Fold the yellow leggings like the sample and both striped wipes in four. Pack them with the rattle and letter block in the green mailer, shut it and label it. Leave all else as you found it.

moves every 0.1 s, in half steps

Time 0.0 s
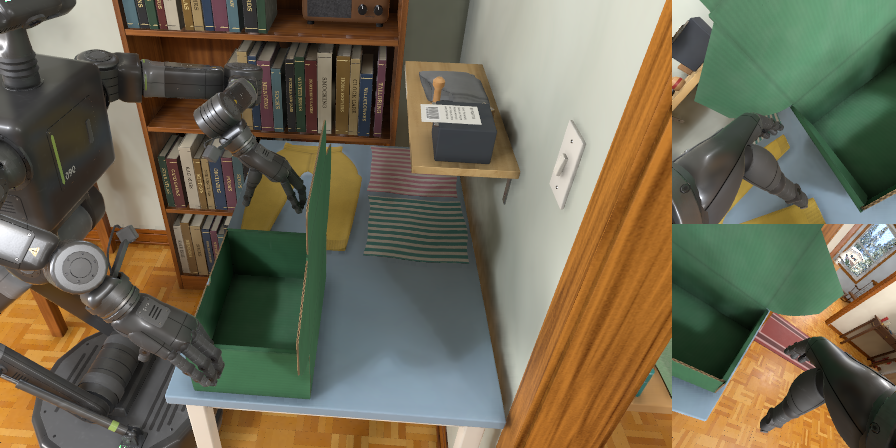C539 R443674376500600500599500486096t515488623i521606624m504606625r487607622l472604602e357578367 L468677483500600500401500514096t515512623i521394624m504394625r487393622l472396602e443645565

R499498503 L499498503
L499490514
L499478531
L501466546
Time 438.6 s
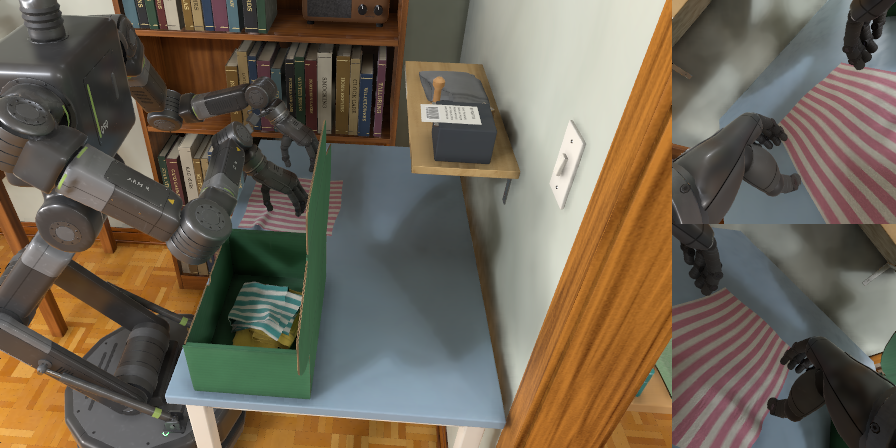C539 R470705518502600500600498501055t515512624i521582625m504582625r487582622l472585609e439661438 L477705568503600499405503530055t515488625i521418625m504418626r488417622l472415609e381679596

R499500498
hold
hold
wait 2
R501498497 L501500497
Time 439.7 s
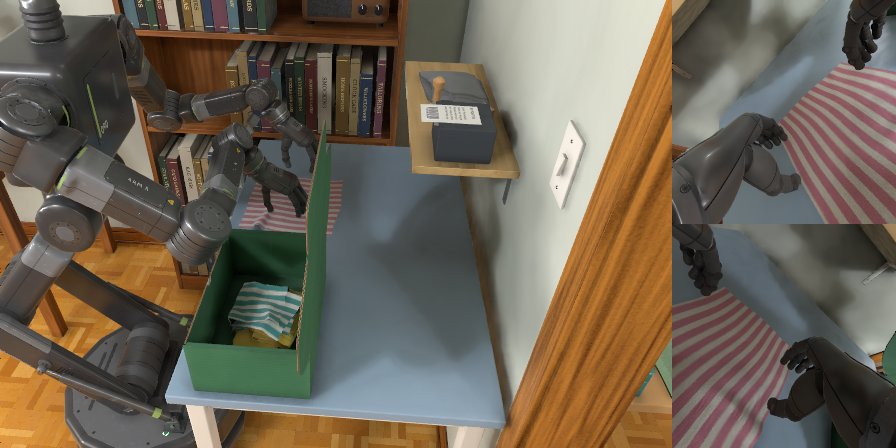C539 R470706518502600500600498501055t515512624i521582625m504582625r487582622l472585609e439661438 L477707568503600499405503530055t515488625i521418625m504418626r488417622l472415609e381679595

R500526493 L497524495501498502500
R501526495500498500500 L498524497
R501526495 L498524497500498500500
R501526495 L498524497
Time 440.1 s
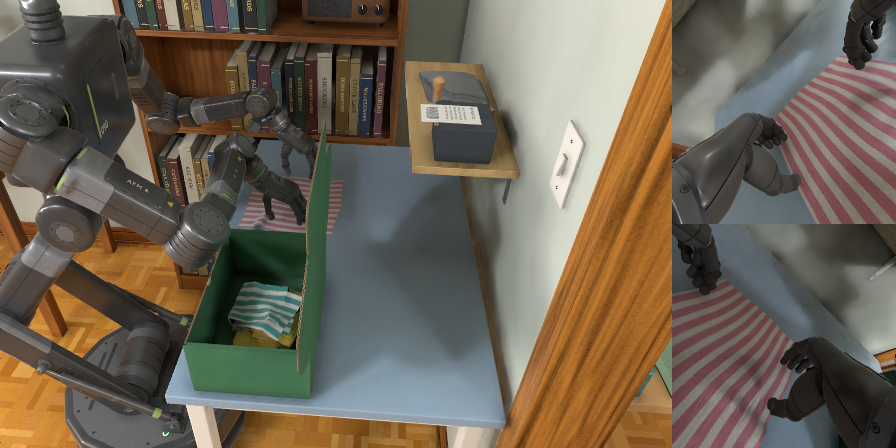C539 R470711517502600500600498502055t515512624i521582625m504582625r487582622l472585609e438662437 L477711567502600499404502529055t515488625i521418625m504418626r488417622l472415609e380681594

R500516496 L498514497
hold
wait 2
R499502498 L501502497
R499506498 L501506497
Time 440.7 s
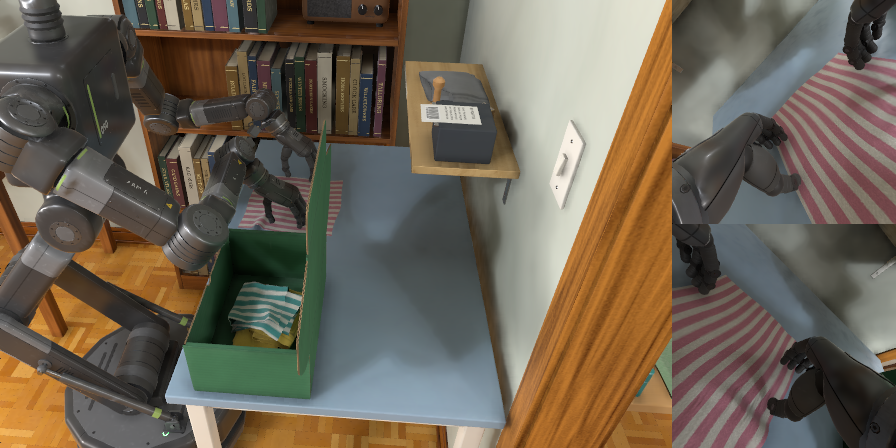C539 R471713517502600500600498502055t515512624i521582625m504582625r487582622l472585609e437663437 L477714567502600499404502529055t515488625i521418625m504418626r488417622l472415609e379681593

R499508498 L499508498
R499508498 L499508498
R499508498 L499508498
R499508498 L499508498
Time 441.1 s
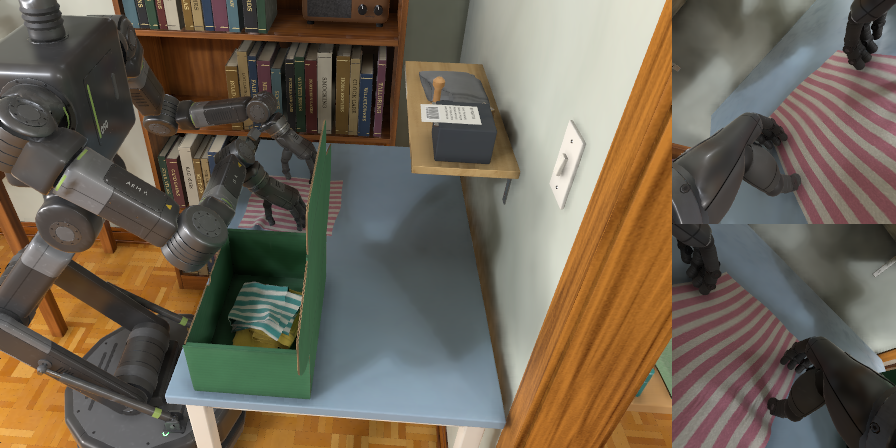C539 R470715517502600500600498502055t515512624i521582625m504582625r487582622l472585609e437664437 L477715567502600499404502529055t515488625i521418625m504418626r488417622l472415609e379681593

R499506498
hold
Lt500501500
Rt500499501
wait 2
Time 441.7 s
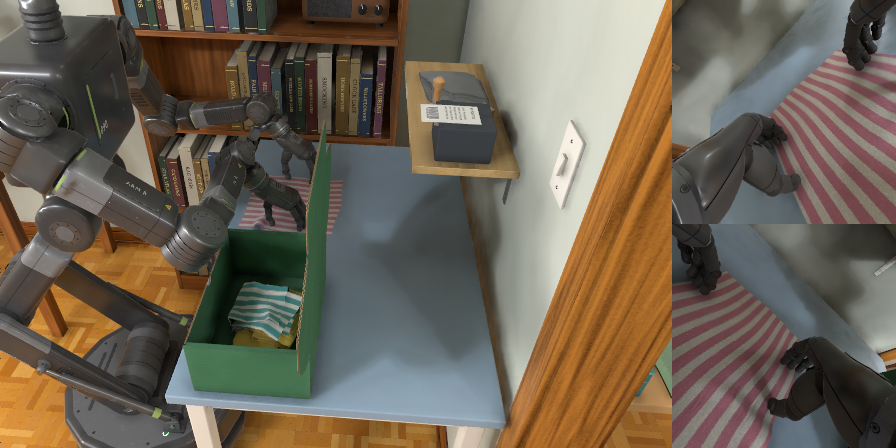C539 R471716517502600500600498502055t515512624i521582625m504582625r487582622l472585609e437664437 L477716567502600499404502529055t515488624i521418625m504418626r488417622l472415609e379681593

R499504498499500503500t501499500 L500504500501498502500
Rt501502500i500499500m500499500r500495500l500495500 Lt500498500i500501500m500501500r500505500l500505500
Rt501507499i500496500m500498500r500494500l500494500 L500504500501500502500t500493500i500504500m500502500r500506500l500506500
Rt501512499i500494500m500497500 Lt501488499i500506500m500504499
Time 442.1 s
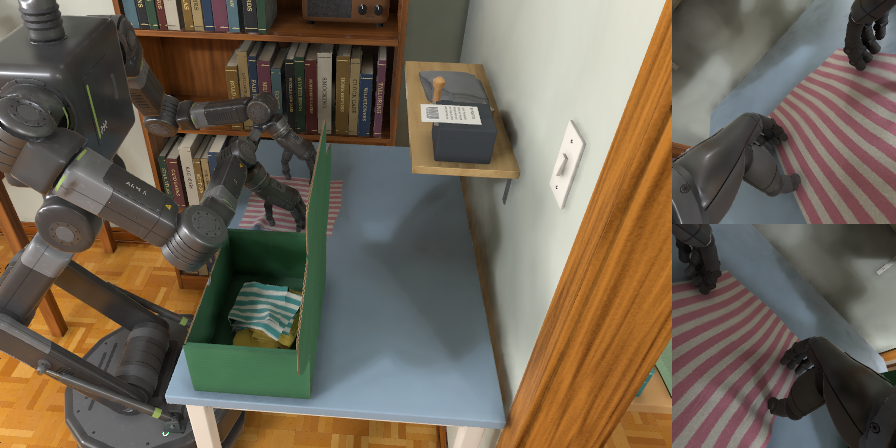C539 R470716517500600500600500502053t515513624i521581625m504582625r487578622l472580610e437664437 L477716567501600500404501529054t515487624i521419625m504419625r488421622l472420609e379682593

Rt501513499i500493500m500496500r500497500l500497500 Lt501486498i500506499m500504499r500503500l500503500
Rt500508500m500495500r500497500l500497500 Lt501491499i500505500m500504500r500504500l500504500
Rt500503500i500496500m500495500r500495500l500495500 Lt500497500m500504500r500505500l500505500
Rm500496500r500494500l500495500 Lr500505500l500505500
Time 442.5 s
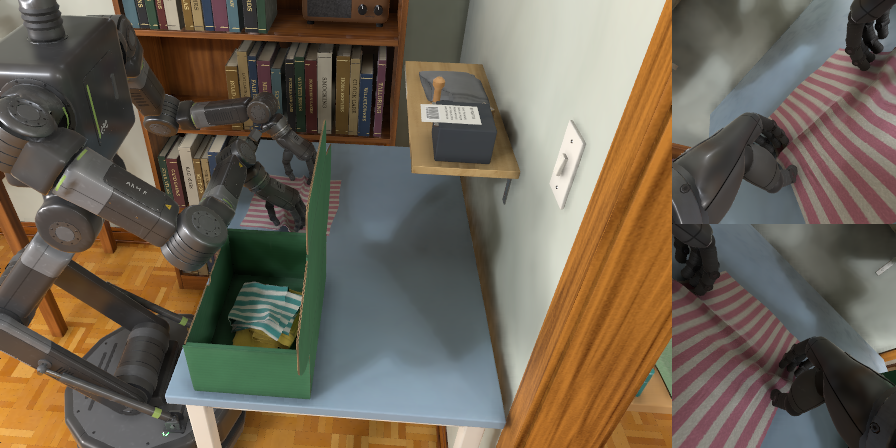C539 R470716517501600500600499502036t515524624i521574625m504577625r487574622l472576609e437664437 L477716567501600500404501529036t516476623i521426625m504423625r488426622l472425609e379682593

Ri500498500m500497500l500496500 Lt500501501m500503500
Rt500498500i500501500m500499500r500500499l500499500 Lt500503501i500499500m500500501r499500500l500499500
Rt500493500i500504500m500502500r500506500l500505500 Lt500507501i500497500m500498501r500495500l500494500
Rt500491500i500506500m500504500r500509500l500509500 Lt500509501i500495500m500496500r500492500l500492500
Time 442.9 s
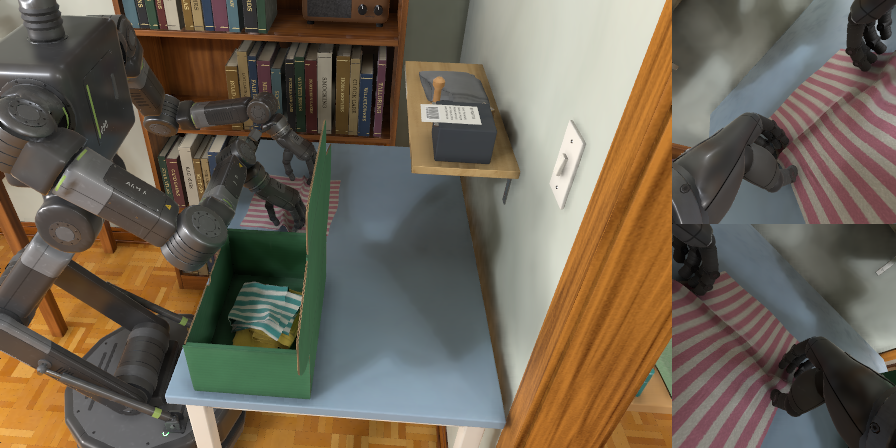C539 R470716517501600500600499502035t515524624i521573625m504574625r487571621l472573609e437664437 L477716567501600500404501529036t515476624i521426625m504425625r487428622l472426609e379682593

Rt500491501m500505500 Lt500509500m500496500l500494500
Rt500493501i500504500 Lt500508500m500496500
Rt500494501i500503500m500503501 Lt500507500m500498500
Ri500501500 Lt500506500
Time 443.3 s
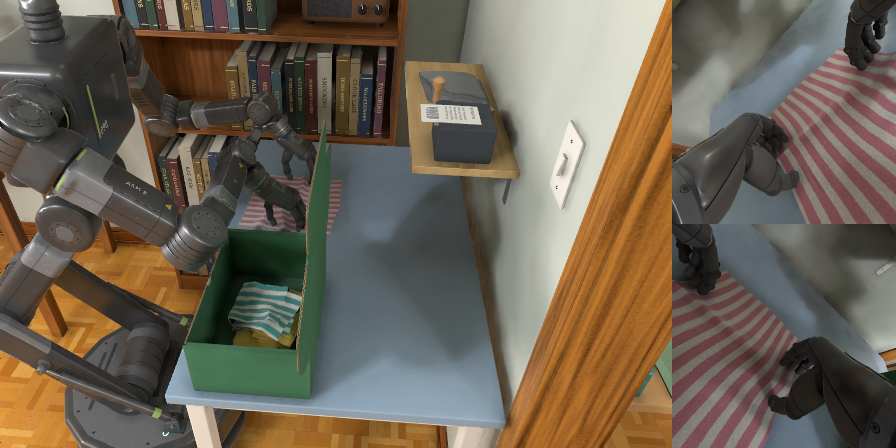C539 R471716517500600500600500502049t515515624i521580625m504579625r487579621l472581609e437664437 L477716567501600500404501529048t515484624i521421625m504421625r488421622l472419609e379681593

Rm500500501
Ri500499500 Lt500504501
Rt500501500i500497500m500498500r500499500l500499500 Lt500499501i500502500m500501500r500501500l500501500
Rt500505500i500498500r500495500l500495500 Lt501495500r500505500l500505500
Rt500511499i500496500m500497499 Lt501489499i500505500m500502500
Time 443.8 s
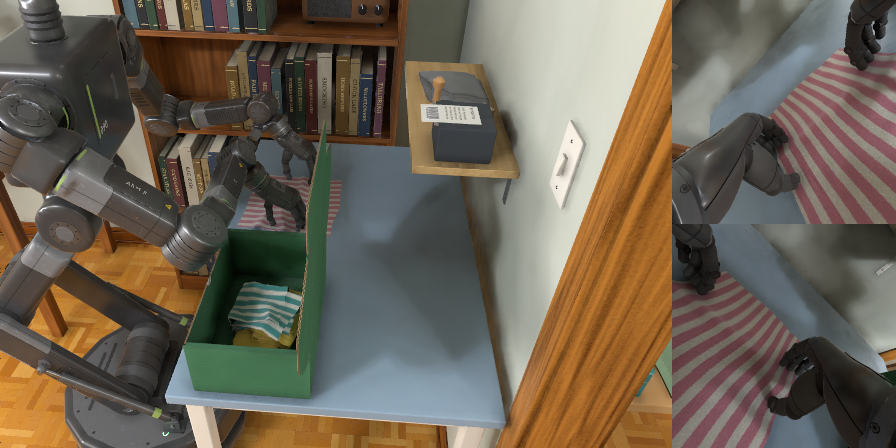C539 R471716517501600500600499502049t515514625i521578625m504578625r487577622l472580609e437664437 L477716567501600500404501529049t515486624i521423625m504421625r488423622l472421609e379681593

Rt501515498i500494499m500496499r500496500l500496500 Lt501485498i500506499m500503499r500504500l500504500
Rt501513498i500494499m500496499r500497500l500497500 Li500506499m500504499r500503500l500503500
Rt500506499i500496500m500496500r500496500l500496500 Lt501494500m500504500r500504500l500504500
Rt500501500r500495500l500495500 L499500498t500500501i500502500r500504500l500504500
